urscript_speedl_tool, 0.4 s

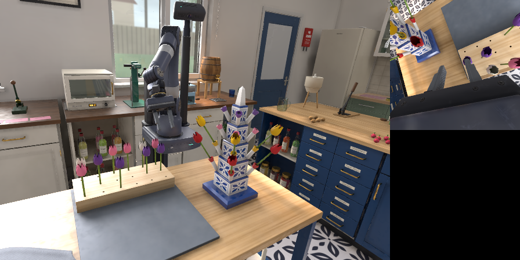R -103 309 893, 30 84 -45, -90 9 -42, 45. Base. Camera 553, 2 34 94, 100 -5 0

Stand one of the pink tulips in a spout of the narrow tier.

speedl(in_tool([-0.110, 0.081, 0.036, -0.31, 0.20, 0.12]), a=5)
rq_move(151)
set_base([0.000, 0.000, 0.000])
